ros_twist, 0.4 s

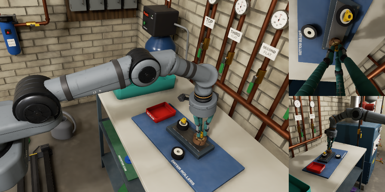R 792 1 955, 22 0 -98, 27 96 6, 15. Base. Camera 280 -504 1602, 34 74 -58, 92 -38 7

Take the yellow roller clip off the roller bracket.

twist: {linear: {x: 0.000, y: 0.000, z: 0.040}, angular: {x: 0.00, y: 0.00, z: 0.00}}
gripper: {position: 0.000}
cmd_vel: {linear: {x: 0.000, y: 0.000}, angular: {z: 0.000}}
